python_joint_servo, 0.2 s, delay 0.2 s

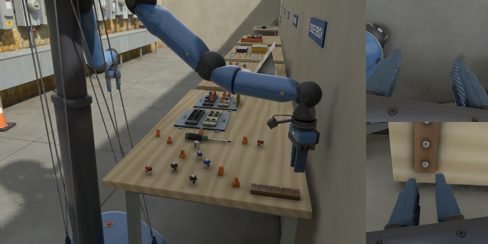R joints 82 50 39 0 -89 -35, 167 -827 107, 0 0 -100, 73 68 0, 24. L joints 42 23 76 0 -99 -123, 446 547 50, 0 0 -100, 99 15 0, 68. Torso joints 777. Base. Camera -698 -1177 564, 68 65 -34, 69 -72 0
right.servo_j([1.431, 0.868, 0.682, 0.002, -1.549, -0.607])
right.gripper.move(0.024)
left.servo_j([0.738, 0.397, 1.330, 0.004, -1.727, -2.155])
left.gripper.move(0.068)
torso.move(0.777)
base.move(0.000, 0.000, 0.000)

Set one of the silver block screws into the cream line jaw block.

right.servo_j([1.430, 0.864, 0.707, 0.002, -1.569, -0.606])
left.servo_j([0.737, 0.397, 1.345, 0.004, -1.741, -2.154])
torso.move(0.732)
